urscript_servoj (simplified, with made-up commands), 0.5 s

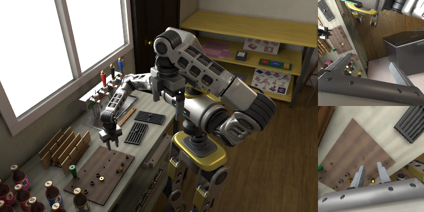R joints 7 66 -29 120 -121 85 130, 314 -322 108, 0 0 -100, -100 0 0, 35. L joints 154 32 -99 89 -33 115 -114, 280 136 643, 0 0 -100, 0 100 0, 110. Torso joints 487. Base. Camera 665 661 1124, -45 -67 -59, -82 57 -1
right: servoj([0.1173, 1.1529, -0.5115, 2.0979, -2.1189, 1.4793, 2.2606])
right: rq_move(174)
left: servoj([2.6938, 0.5615, -1.7236, 1.5581, -0.5842, 2.0023, -1.9903])
left: rq_move(0)
set_torso([0.487])
set_base([0.000, 0.000, 0.0000])

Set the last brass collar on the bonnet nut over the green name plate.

right: servoj([0.4749, 0.7742, -0.7510, 1.7743, -2.2712, 1.6092, 1.8506])
set_base([0.000, 0.000, 0.0003])
